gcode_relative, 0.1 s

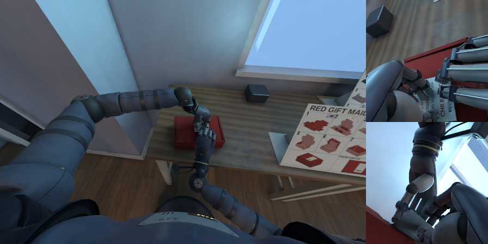R 455 -63 904, 92 -19 -35, 35 0 94, 7, tips 14 35 123, 21 56 125, 4 58 124, -12 55 121, -28 55 110. L 499 -48 891, -6 5 -100, -46 88 8, 21, tips 15 -29 124, 21 -65 125, 4 -65 125, -13 -65 122, -27 -68 109. Base. Head 5 52. Camera 125 6 1390, 61 5 -79, 9 -100 0

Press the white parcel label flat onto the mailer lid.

T1 G91 G1 X-0.9 Y-0.2 Z0.1 A0.0 B0.0 C0.0 S6.3
T1 M100 (index) 0.0 2.7 -0.1
T1 M100 (middle) -0.1 1.3 0.1
T1 M100 (ring) 0.0 2.5 -0.1
T1 M100 (little) 0.0 3.0 0.0
T2 G91 G1 X0.0 Y0.0 Z0.0 A0.0 B0.0 C0.0 S21.6
